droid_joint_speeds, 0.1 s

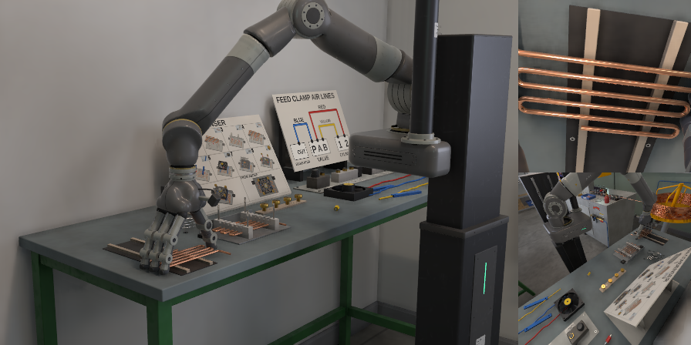R joints -73 56 -2 81 -9 49 -45, 265 608 19, 0 1 -100, -19 98 1, 152, tips 0 -96 173, 30 94 176, 0 94 176, -30 94 176. Torso joints 849. Base. Camera -866 1416 466, 72 -67 -18, -68 -73 0

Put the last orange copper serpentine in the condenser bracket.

[0.00, 0.01, 0.00, -0.01, 0.00, 0.01, 0.00, 0.05, 0.000, 0.037, -0.004, 0.000, -0.040, 0.000, 0.000, -0.040, 0.000, 0.000, -0.040, 0.000, 0.000, 0.000, 0.000, 0.00]
